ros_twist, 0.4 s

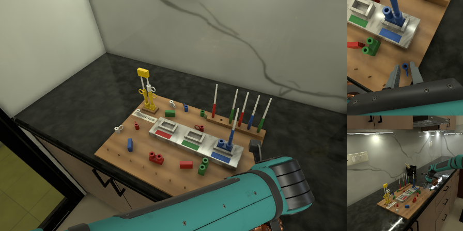R 560 -473 37, 40 16 -91, 37 -93 0, 27. Camera 286 -381 587, 66 19 -72, 22 -97 -6

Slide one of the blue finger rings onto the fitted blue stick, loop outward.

twist: {linear: {x: -0.001, y: -0.001, z: -0.008}, angular: {x: 0.00, y: 0.00, z: 0.00}}
gripper: {position: 0.027}
